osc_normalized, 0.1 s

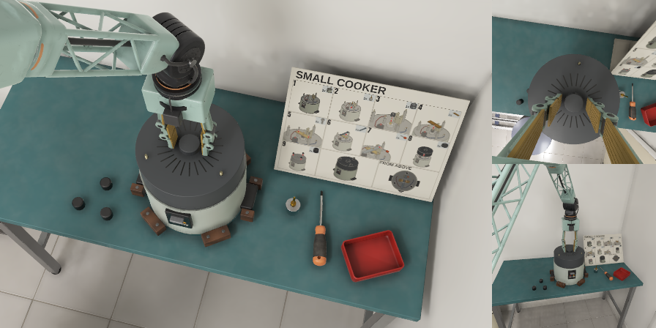R 728 -415 1009, 0 0 -100, 0 -100 0, 66. Base. Camera 168 -679 2141, 43 10 -90, 24 -97 0

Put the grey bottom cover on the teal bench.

[0.001, -0.001, -0.003, 0.000, 0.000, 0.000, 0.71, 0.000, 0.000, 0.000]
